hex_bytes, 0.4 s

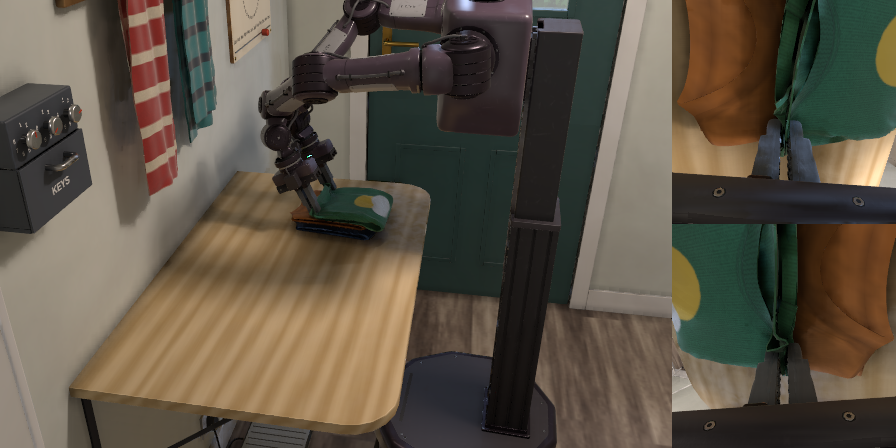R -19 798 1704, 44 89 -11, -86 46 22, 6. L -59 797 1573, 44 89 -11, 87 -45 -22, 6. Base. Camera 861, 0 47 88, 100 0 0

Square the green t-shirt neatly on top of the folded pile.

7FC8287DF7F380C7F8F1380C7D07E1800800800F19800800800
